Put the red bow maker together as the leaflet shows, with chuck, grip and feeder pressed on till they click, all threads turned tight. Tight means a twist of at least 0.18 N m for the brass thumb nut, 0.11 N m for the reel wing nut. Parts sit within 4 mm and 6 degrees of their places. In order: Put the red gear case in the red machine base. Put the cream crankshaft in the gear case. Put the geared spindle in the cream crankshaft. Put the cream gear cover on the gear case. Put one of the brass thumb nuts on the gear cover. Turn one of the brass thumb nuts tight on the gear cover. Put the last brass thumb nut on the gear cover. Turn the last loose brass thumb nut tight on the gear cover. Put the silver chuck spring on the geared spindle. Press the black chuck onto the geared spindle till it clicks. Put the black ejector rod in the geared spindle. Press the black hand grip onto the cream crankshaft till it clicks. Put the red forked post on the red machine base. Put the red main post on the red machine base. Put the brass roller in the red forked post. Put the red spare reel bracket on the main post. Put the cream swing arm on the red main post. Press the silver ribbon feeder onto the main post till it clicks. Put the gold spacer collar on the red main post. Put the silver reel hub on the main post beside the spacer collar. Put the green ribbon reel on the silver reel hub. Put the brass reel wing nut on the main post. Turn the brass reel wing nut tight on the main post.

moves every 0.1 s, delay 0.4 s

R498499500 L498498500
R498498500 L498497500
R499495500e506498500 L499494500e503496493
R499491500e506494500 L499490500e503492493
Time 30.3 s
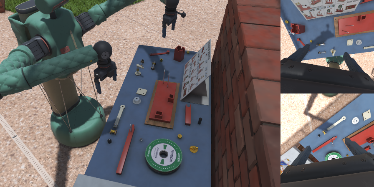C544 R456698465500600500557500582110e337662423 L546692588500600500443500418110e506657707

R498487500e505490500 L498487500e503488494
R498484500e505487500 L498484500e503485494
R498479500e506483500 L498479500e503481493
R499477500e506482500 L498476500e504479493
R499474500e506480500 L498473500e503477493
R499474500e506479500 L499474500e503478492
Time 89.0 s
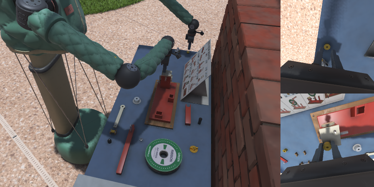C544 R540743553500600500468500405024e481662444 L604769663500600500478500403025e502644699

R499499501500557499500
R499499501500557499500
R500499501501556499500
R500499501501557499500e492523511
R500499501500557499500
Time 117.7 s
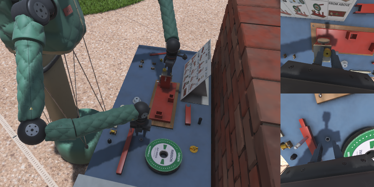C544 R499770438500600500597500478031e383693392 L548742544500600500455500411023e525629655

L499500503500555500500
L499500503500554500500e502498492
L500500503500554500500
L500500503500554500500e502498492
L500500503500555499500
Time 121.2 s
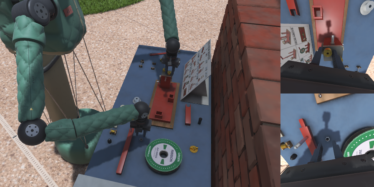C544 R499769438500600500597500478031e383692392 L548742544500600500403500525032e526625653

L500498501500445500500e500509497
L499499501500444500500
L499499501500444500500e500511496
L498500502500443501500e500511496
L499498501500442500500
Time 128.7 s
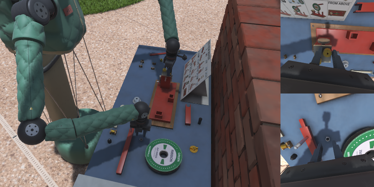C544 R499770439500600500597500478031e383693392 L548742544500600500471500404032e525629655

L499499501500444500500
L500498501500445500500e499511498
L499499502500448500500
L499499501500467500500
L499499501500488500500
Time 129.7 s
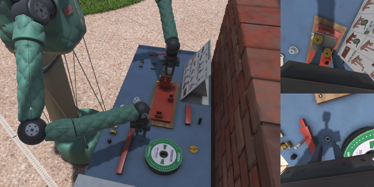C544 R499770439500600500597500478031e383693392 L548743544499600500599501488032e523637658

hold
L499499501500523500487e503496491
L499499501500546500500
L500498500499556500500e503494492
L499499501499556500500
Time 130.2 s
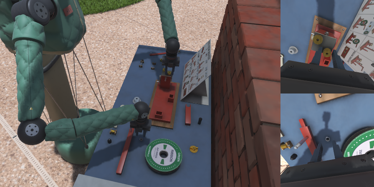C544 R499770438500600500597500478031e383693392 L547743544500600500599500488032e523637658

L499498501500556500500e503495491
L499498501500556500500
L499498501500555500500e503496490
L499498501500556500500
L499498501500557500500e503495490
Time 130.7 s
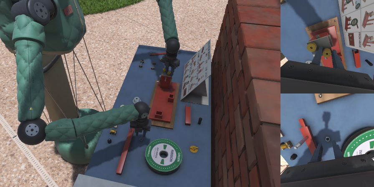C544 R499770438500600500597500478031e383693392 L547743544500600500566500425025e524633657

L499498502500556500500
L499498502499556500500e502496493
L499498502499556500500
L499498502500557500500e502496493
L499498502500557499500
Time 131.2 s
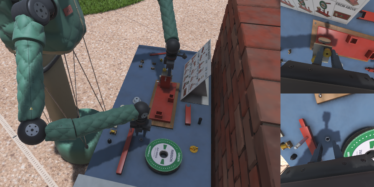C544 R499770439500600500597500478031e383693392 L548743544499600500460500408024e525629654

L499498502500557499500e502498492
L500498502500556500500e502497492
L500498502500556500500
L500498502500557500500e502497492
L500498502500557500500
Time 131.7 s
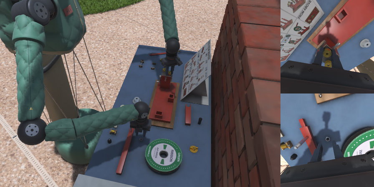C544 R499770438500600500597500478031e383693392 L547743544500600500401500486024e526626653

L500498502500557499500e502499491
L500498502500557499500
L501498502499556500500e502499491
L501498502499555500500
L501498502499556499500e502498492
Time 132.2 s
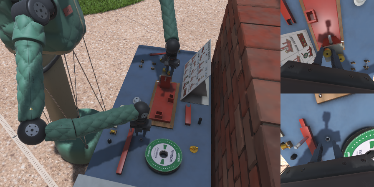C544 R499770438500600500597500478031e383693392 L547743544499600500429500571024e526623651

Re505503503 L501498502499557499500
L500498501500556499500
L500498501500555499500
L500498501499552499500
L500498501499534500500
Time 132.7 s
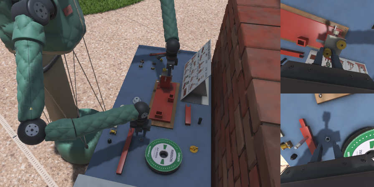C544 R499770439500600500597500478031e383693392 L547743544499600500525501597024e526621650

L500498501500514500500
hold
L500498501
L500498501499495500510e501503495
L500498501500476500508
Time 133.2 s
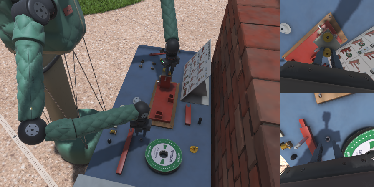C544 R499770439500600500597500478031e383693392 L547743544500600500592500540024e527620649

L500498501500456500500e501504495
L499499501500446500500
L499498501500445500500
L499499502500445500500e500508499
L499499502500444500500
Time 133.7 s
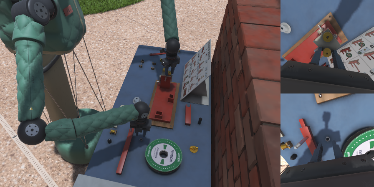C544 R499770438500600500597500478031e383693392 L547743544499600500581501559034e527620649

L499499501501444500500e501508495
L498499501501443500500
L499498501500444500500e500509498
L499498501500444500500
L499499501500444500500e500509497
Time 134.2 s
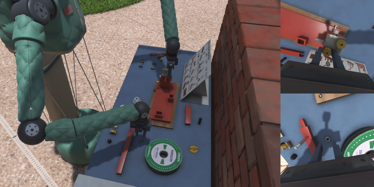C544 R499770439500600500597500478031e383693392 L548743544499600499492501600032e526622651

L499500501500444500500
L500498501500444500500e500509497
L499499502500444500500e501507495
L499498501500444500500
L498499501500445500500e500511497
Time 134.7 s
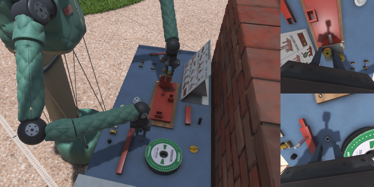C544 R499770439500600500597500478031e383693392 L547743544500600500416500554032e526624652

L499498501500444500500
L500498501500444500500e500511496
L499500502500443500500
L499499501500444500500e500509497
L499499501500444500500
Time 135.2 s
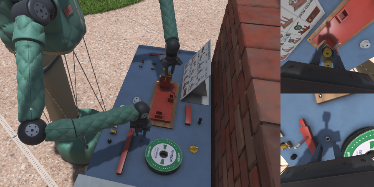C544 R499769438500600500597500478031e383693392 L547743544500600500415500447032e525627654

L499498501500444500500e500508497
L499499502500445500500
L499498501500443500500e499511499
L499499501500443500500
L499499501500443500500e499511498
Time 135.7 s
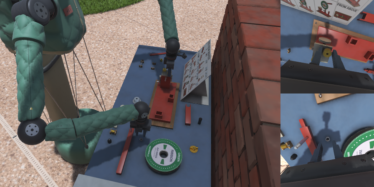C544 R499770439500600500597500478031e383693392 L548743544500600500502500400032e525631655

L499499501500445500500
L499498501500447500500e499511498
L499499501500467500500
L500498501500488499500
hold
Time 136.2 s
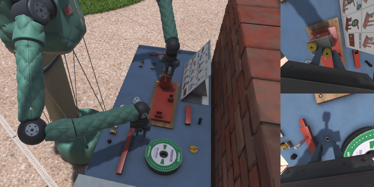C544 R499770439500600500597500478031e383693392 L548743544499600500587500451032e524635657

hold
L499498501499523500487e502498494
L499499501499546500500
L499498501500556500500e503495491
L500499501500556500500
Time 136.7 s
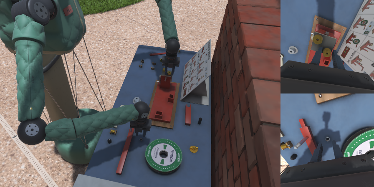C544 R499770438500600500597500478031e383693392 L548743544500600500599500488032e523636658

L500499501500556500500e503495491
L499499501500555500500
L499499501500556500500e503494491
L499499501500557500500
L499499501499557500500e502497493
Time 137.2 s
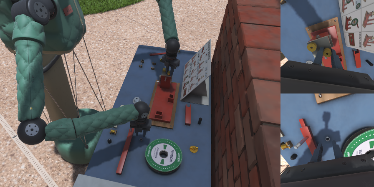C544 R499770438500600500597500478031e383693392 L547743544500600500566500425024e524633657

L499499502499557500500
L499499502499556499500e502497493
L499499502500557499500
L499499502500557500500e502496492
L500499502500557500500
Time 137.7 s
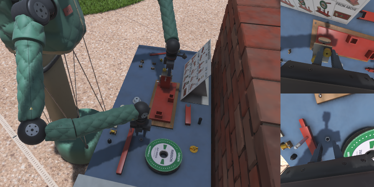C544 R499770439500600500597500478031e383693392 L547743544499600500470500404024e525629655

L500498502500556500500e502498492
L500498502500557500500e502498492
L500498502500556500500e502498492
L500498502500557500500e502498492
L500499502500557499500e502498492
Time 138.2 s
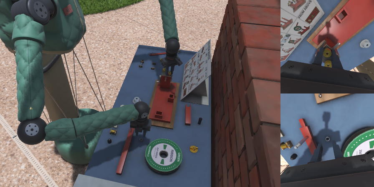C544 R499769438500600500597500478031e383692392 L547743544500600500403499476024e525626653

L500499502500555499500
L500498502500556499500e502500491
L500498502500557500500e502499491
L500498502499556500500e502499491
L500498502499556500500
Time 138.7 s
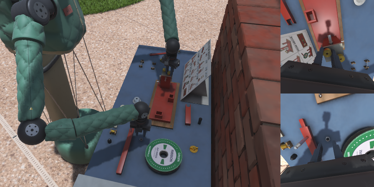C544 R499770438500600500597500478031e383693392 L547743544500600500437500577024e526623651

L500498502499557499500e501502494
L500498502499557499500
L500498501499556499500e502499491
L500498501500553500500
L500498501500534500500
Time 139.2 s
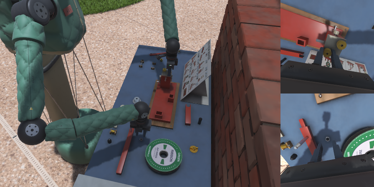C544 R499770438500600500597500478031e383692392 L547743544499600500534500594024e526621650

hold
hold
hold
L500498501500477500510e501504494
L500498501500454500508
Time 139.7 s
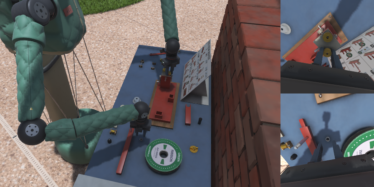C544 R499770438500600500597500478031e383693392 L547743544499600500591501541024e527619649

L500498501500444500500e500509499
L500498501500443500500e500509498
L499499501500443500500
L499499501500444500500e501506495
L498500502500443500500
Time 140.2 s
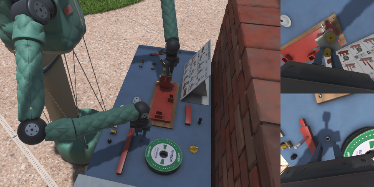C544 R499770438500600500597500478031e383693392 L547743544499600500568501573034e526620650

L499497501501443500500
L499498501501444500500e500509498
L499500501500444500500
L499499501500445500500e500508498
L499499502500443500500
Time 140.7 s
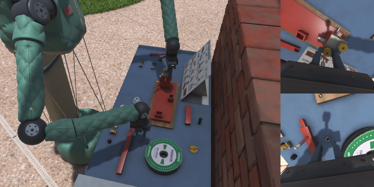C544 R499770439500600500597500478031e383693392 L548743544500600499482501598032e526622651

L499498500500444500500e500508497
L499499501500443500500
L499499501500444500500e500509497
L499499502500443500500
L500498501500444500500e500509498
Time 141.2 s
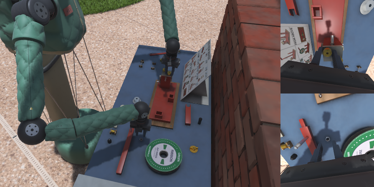C544 R499770439500600500597500478031e383693392 L548743544500600500407500536032e526624652

L499499501500445500500
L499499501500443500500e500510497
L499498502500444500500
L499498501500444500500e500509497
L499499501500444500500
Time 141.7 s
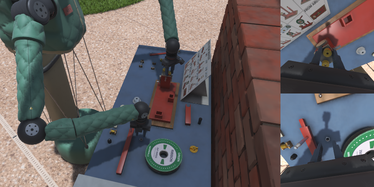C544 R499770438500600500597500478031e383693392 L548743544500600500421500438032e525627654

L499498501500443500500e500509496
L499499502500444500500
L499499501500445500500e499512498
L499500501500444500500e499512498
L500498500500444500500
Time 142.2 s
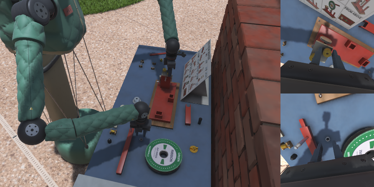C544 R499770439500600500597500478031e383693392 L548743544500600500524500403032e524631656

L499498501500448500500e499511498
L498499502500466500500
hold
L499499501
hold
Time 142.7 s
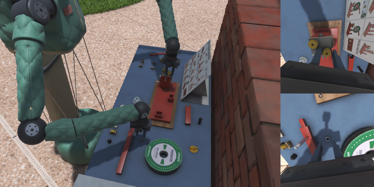C544 R499770438500600500597500478031e383693392 L548743544499600500595501469032e523636657

R500500501500500500507 L500499501500503500485
R500508501 L500499501499521500500e502499493
R501517501500499499500 L499498501499542500500
R500521501 L500498501500552499500e503495492
R500519501 L500498501500554499500
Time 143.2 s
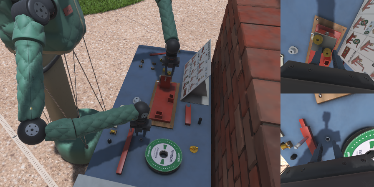C544 R499770438500600500597500478031e383693392 L547743544499600500599501488032e523636657

R499515501 L500498501500555500500e503495491
R499511501 L500498501499554500500
R499506501 L500498501499555500500e503494491
L500498502500553499500
L500498501500554499500e503494490
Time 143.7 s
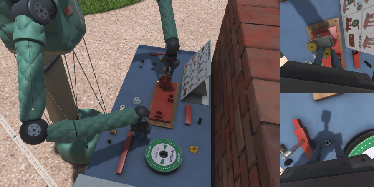C544 R500778439500600500598500478038e384696394 L547743544500600500569500428024e524634656

L500498501500554499500
L500498501500554500500e502496493
L500498502499554500500
L500498502499553500500e502499492
L500498502500554499500
